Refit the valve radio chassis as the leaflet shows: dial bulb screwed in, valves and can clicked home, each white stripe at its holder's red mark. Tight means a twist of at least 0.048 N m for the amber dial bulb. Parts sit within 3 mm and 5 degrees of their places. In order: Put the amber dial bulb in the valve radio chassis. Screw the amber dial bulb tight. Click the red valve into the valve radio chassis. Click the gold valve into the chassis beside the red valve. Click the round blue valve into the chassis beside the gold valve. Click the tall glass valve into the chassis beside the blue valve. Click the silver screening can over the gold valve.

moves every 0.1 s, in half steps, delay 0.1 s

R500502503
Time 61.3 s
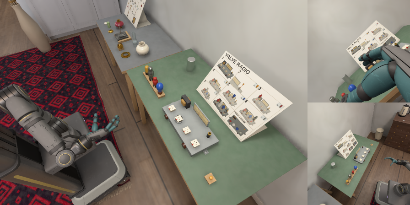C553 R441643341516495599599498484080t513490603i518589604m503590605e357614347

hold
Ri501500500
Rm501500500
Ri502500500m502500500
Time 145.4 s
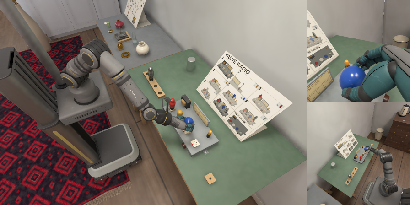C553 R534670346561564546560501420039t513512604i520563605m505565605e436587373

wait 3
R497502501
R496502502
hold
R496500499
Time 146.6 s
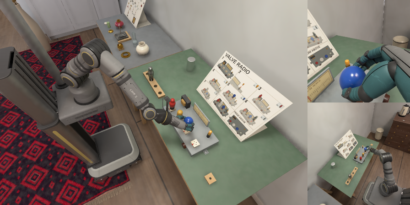C553 R534670346560564547560502420039t513512604i520563605m505565605e436588372

R499514497
R497514498
R497512498
R497510498
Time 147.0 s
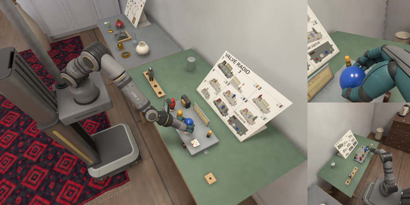C553 R534673346558565549561505421039t513512604i520563605m505565605e437589371

hold
hold
hold
R496508499t501521496i498490498m501490497
R496516499t501525494i498487497m500488496
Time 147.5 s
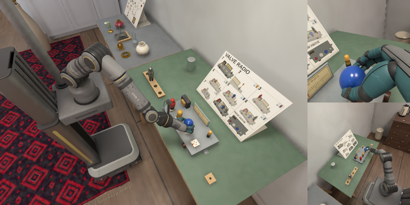C553 R534674346559564549561505421039t514512604i520563605m505565605e438590371

R497522501t501527493i498486497m500487496
R497526501t501531491i498485496m500486496
R497526501t501534489i498483496m500484496
R496528499t500536488i498482495m500483495
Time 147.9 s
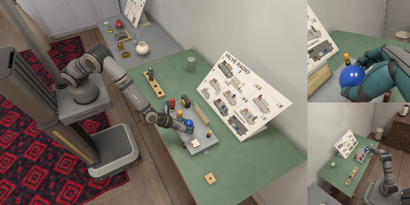C553 R535676346559564549561504421038t516513604i520563605m506564605e439591371

R497526501
Rt500536488
R499510502
R496504502
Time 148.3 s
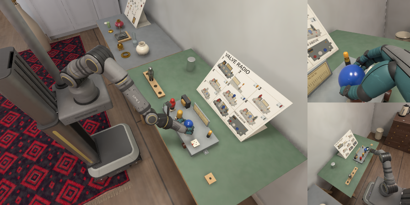C553 R535677346559564549561504421038t517513605i521563605m506564605e439592370

R497498501
R497494501
R497494501
Rt501533489i498484496m499485495
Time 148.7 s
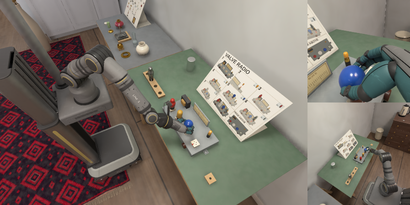C553 R535676346558565549561505421038t515513605i521562605m506564605e439591371

Rt501527492i498487497m499487496
R496496499500498500500t502531491i498486497m499486496
Rt502534489i498484496m500484495
Rt503536488i498483496m500483494
hold
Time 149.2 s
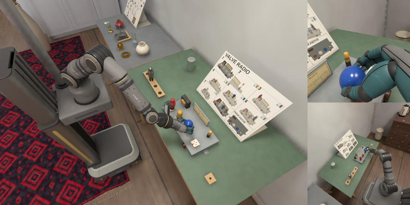C553 R535676346558565549562505421038t515513605i520563605m505564605e438591370

Rt502528492i499487497m500487496
Rt501510499i500496499m500495499
Rt500499500i500501500m500501500
Rt500499500i500501500m500501500
Rt500499500i500502500m500502500
Rt500498500i500503500m500502500
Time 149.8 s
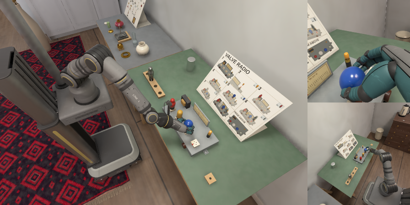C553 R535676346558565549562505421041t514511605i520564605m504566605e438591370

Rt500494499i500506500m501505500
Rt500492499i500509500m501509500
Rt499494500i500507500m501507500
Rt499498500m500502500
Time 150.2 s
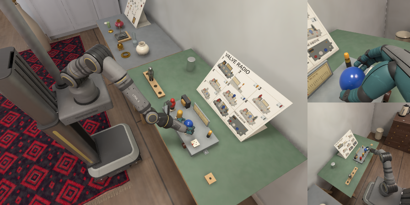C553 R535676346558565550562505421055t514505604i520571605m505573605e438591370

hold
R496502499m500499500
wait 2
R487490491
R473478482498498499500t500501500
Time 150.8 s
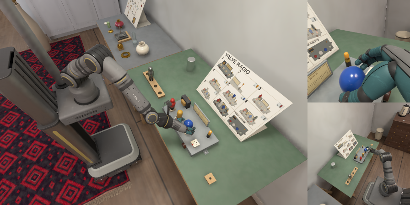C553 R534676346558565550562505421057t513504604i520574605m505574605e438591370

R461464476
R452458482500494500500
R448460514500486500500
R444466552501476498500
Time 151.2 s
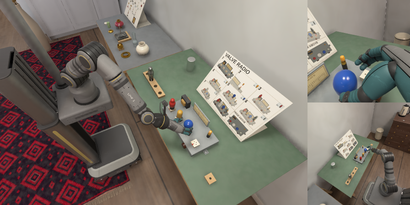C553 R528669343557565550563504423056t513505604i520574605m505574605e432585370

R441474586501468498500
R440480602501464498500
R441486607500462500500
R442492610500462500500
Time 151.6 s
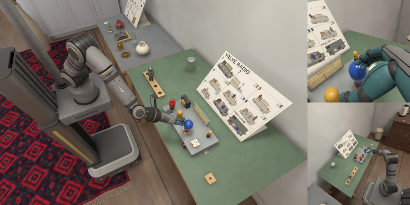C553 R518665357548564560576503435056t513505604i520574605m505574605e425578374

R443496611500462500500
R445500612501462498500
R447502613501462498500
R448506614501462498500
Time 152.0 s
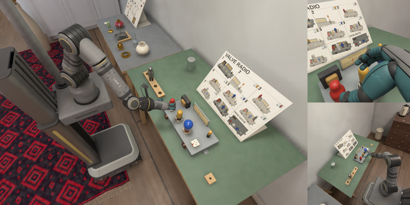C553 R508664377534564569589502454056t513505604i520574605m505574605e420574378

R451510614498462499500
R453514615498462499500
R454518613500462500500
R456522614501464498500
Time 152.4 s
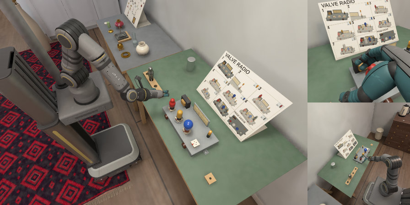C553 R499665398519565574597501475056t513505604i520574605m505574605e419572382

R459524612501464498500
R463526614501464498500
R467528615500464500500
R472528615500464500500
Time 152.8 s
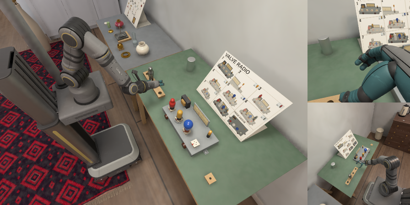C553 R493669416505564576600500494056t513505604i520574605m505574605e421573384

R477526607501466498500
R482522596501470498500
R487520571501478498500
R491516549498484499500
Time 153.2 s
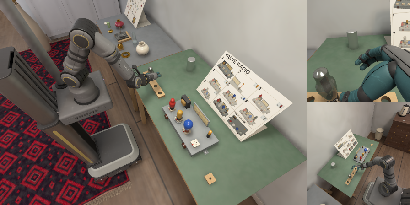C553 R488674437487564576599500516056t513505604i520574605m505574605e428577388

R493510524
hold
R496502499
hold
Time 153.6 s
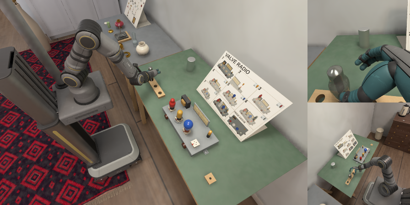C553 R488675442484565574598500521056t513505604i520574605m505574605e430578389

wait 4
R498500496
hold
hold
hold
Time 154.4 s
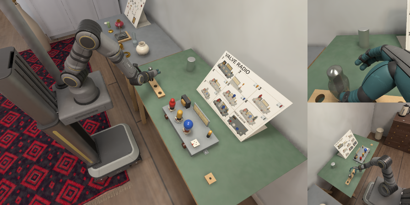C553 R488675442484565574598500521056t513505604i520574605m505574605e430578389

R494512513502500501500
R491522528
R490532537
R489532538t500504500i500496500m500497500
R490530534t500506500i500494500m500495500
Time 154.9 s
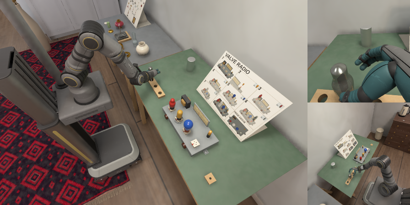C553 R487679446484564575598500521056t513505604i520574605m505574605e434581391

R490526529t499506500i500494500m500495500
R493518517t499506500i500494500m500495500
Ri500495500m500495500
Rt500504500i500495500m500495500
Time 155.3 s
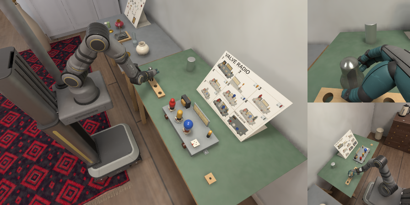C553 R486683451483564575598500521042t512512604i520566605m505568605e436583393

Rt500504500i500495500m500495500
Rt500499500i500495500m501500500
Rt500505500i499498500m500497499
Rt501515498i499495499m500494498
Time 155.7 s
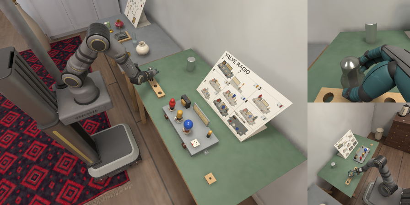C553 R486683451484564575598500521039t512512604i521562605m505565606e436583393

R496498499t502522495i499493498m500491497
R496484499t501520496
R497464498503502499500t501520495i499490498m500489497
R502444487503506499500t501520495m499488497
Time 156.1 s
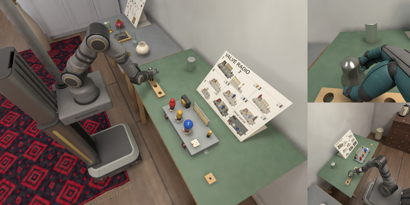C553 R486682452484564575598500521035t513515604i520562605m506565605e434581392

R509432472500512500500t502521495i498489498
R523426451500518500500
R536424428500522500500t502522495m500488497
R546430408500524500500
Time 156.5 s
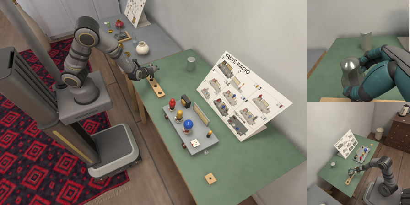C553 R489670446490564576599500513035t512515604i520562605m505564605e424573391

R550436399500526500500t502523494i499489498
R553442394500526500500
R553446391500526500500
R554450389500526500500
